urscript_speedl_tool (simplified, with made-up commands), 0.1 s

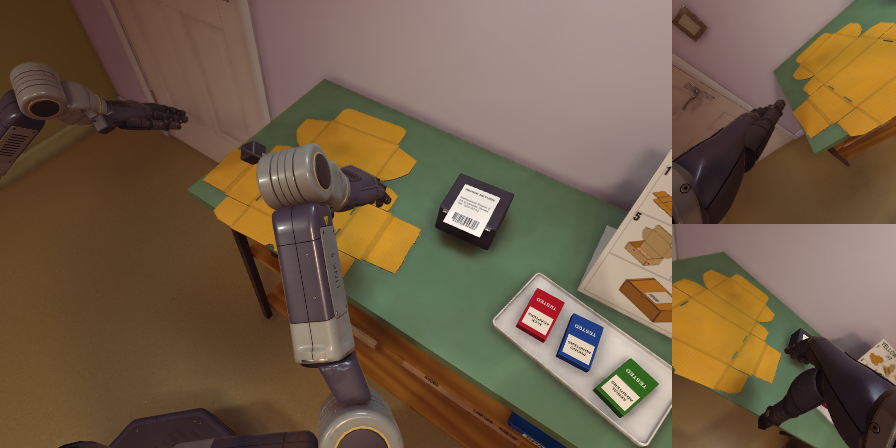R -3 572 440, 0 100 0, 59 0 81, 96, tips 19 -10 124, 21 107 124, 4 107 125, -13 107 122, -28 104 102. L -407 627 671, 0 100 0, -59 0 -81, 29, tips 56 -104 75, 27 -141 100, 5 -153 102, -18 -145 98, -39 -119 90. Base. Camera 1598, -3 80 60, 100 3 0

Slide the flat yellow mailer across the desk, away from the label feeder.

right: speedl(in_tool([0.000, 0.000, 0.000, 0.00, 0.00, 0.00]), a=5)
right: rq_move(72)
right: set_thumb([0.176, 0.316, -0.163])
right: set_index([0.022, 0.102, -0.074])
right: set_middle([0.000, 0.094, -0.030])
right: set_ring([-0.010, 0.090, -0.050])
right: set_little([-0.020, 0.030, -0.010])
left: speedl(in_tool([0.000, 0.000, 0.000, 0.00, 0.00, 0.00]), a=5)
left: rq_move(180)
left: set_thumb([0.022, 0.005, 0.000])
left: set_index([0.000, 0.000, 0.000])
left: set_middle([0.000, 0.000, 0.000])
left: set_ring([0.000, 0.000, 0.000])
left: set_little([0.000, 0.000, 0.000])
set_base([0.000, 0.000, 0.00])
